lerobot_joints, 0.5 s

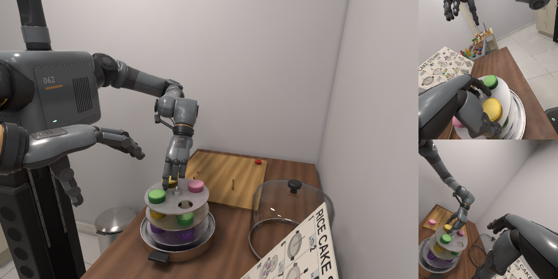R joints -8 46 35 130 109 -80 -34, 435 -290 332, 25 44 -86, 44 75 50, 96, tips 17 -13 122, 29 106 123, 6 107 125, -18 107 121. L joints 49 54 -59 124 77 -57 1, 439 -4 162, -15 -3 -99, -27 96 1, 39, tips 17 -8 123, 27 -84 125, 6 -44 73, -13 -41 65. Torso joints 763. Base. Camera 705 -627 544, -22 91 -35, 97 24 1
{"right_j1.pos": -7.6, "right_j2.pos": 46.0, "right_j3.pos": 35.3, "right_j4.pos": 130.2, "right_j5.pos": 109.2, "right_j6.pos": -79.9, "right_j7.pos": -34.3, "right_grip.pos": 100, "right_thumb_x.pos": 16.8, "right_thumb_y.pos": -12.7, "right_thumb_z.pos": 121.9, "right_index_x.pos": 29.1, "right_index_y.pos": 106.0, "right_index_z.pos": 123.5, "right_middle_x.pos": 5.6, "right_middle_y.pos": 107.0, "right_middle_z.pos": 124.6, "right_ring_x.pos": -18.0, "right_ring_y.pos": 106.8, "right_ring_z.pos": 121.1, "left_j1.pos": 48.6, "left_j2.pos": 54.2, "left_j3.pos": -58.8, "left_j4.pos": 124.4, "left_j5.pos": 77.3, "left_j6.pos": -56.9, "left_j7.pos": 1.0, "left_grip.pos": 41, "left_thumb_x.pos": 16.6, "left_thumb_y.pos": -8.3, "left_thumb_z.pos": 123.4, "left_index_x.pos": 26.9, "left_index_y.pos": -84.0, "left_index_z.pos": 125.0, "left_middle_x.pos": 5.6, "left_middle_y.pos": -43.7, "left_middle_z.pos": 73.3, "left_ring_x.pos": -13.2, "left_ring_y.pos": -40.6, "left_ring_z.pos": 65.0, "t1.pos": 763.0, "forward.pos": 0.0, "left.pos": 0.0, "turn_left.pos": 0.0}

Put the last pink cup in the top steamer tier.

{"right_j1.pos": -7.6, "right_j2.pos": 46.0, "right_j3.pos": 35.4, "right_j4.pos": 130.3, "right_j5.pos": 109.2, "right_j6.pos": -79.9, "right_j7.pos": -34.3, "right_grip.pos": 100, "right_thumb_x.pos": 16.8, "right_thumb_y.pos": -12.7, "right_thumb_z.pos": 121.9, "right_index_x.pos": 29.1, "right_index_y.pos": 105.9, "right_index_z.pos": 123.5, "right_middle_x.pos": 5.6, "right_middle_y.pos": 107.0, "right_middle_z.pos": 124.6, "right_ring_x.pos": -18.0, "right_ring_y.pos": 106.8, "right_ring_z.pos": 121.1, "left_j1.pos": 49.6, "left_j2.pos": 56.7, "left_j3.pos": -56.2, "left_j4.pos": 126.6, "left_j5.pos": 81.0, "left_j6.pos": -58.6, "left_j7.pos": 0.0, "left_grip.pos": 41, "left_thumb_x.pos": 17.0, "left_thumb_y.pos": -7.9, "left_thumb_z.pos": 123.5, "left_index_x.pos": 27.1, "left_index_y.pos": -84.2, "left_index_z.pos": 125.0, "left_middle_x.pos": 5.6, "left_middle_y.pos": -43.6, "left_middle_z.pos": 74.5, "left_ring_x.pos": -13.3, "left_ring_y.pos": -40.4, "left_ring_z.pos": 66.1, "t1.pos": 763.0, "forward.pos": 0.1, "left.pos": 0.0, "turn_left.pos": 0.0}
